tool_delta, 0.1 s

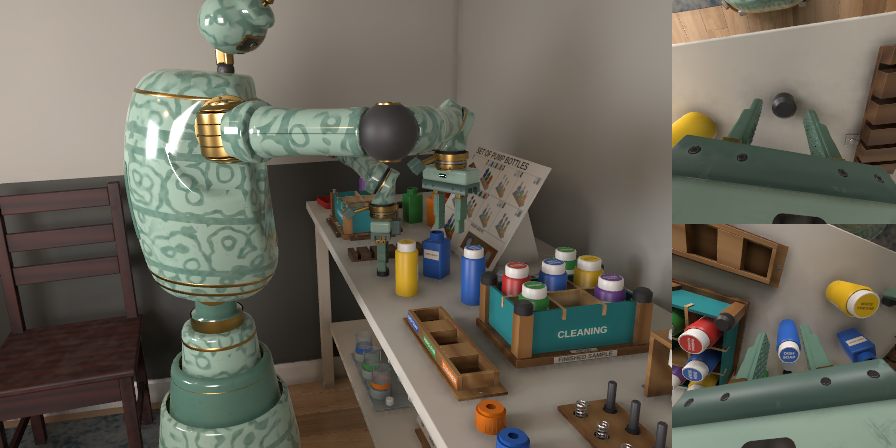R 221 334 1156, 0 100 0, -64 0 76, 40. L 100 491 1386, 0 100 0, 17 0 98, 54. Base. Camera 1325, -1 27 96, 100 4 0

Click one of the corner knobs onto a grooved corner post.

R500500500 L500500518500500500500 B500500500
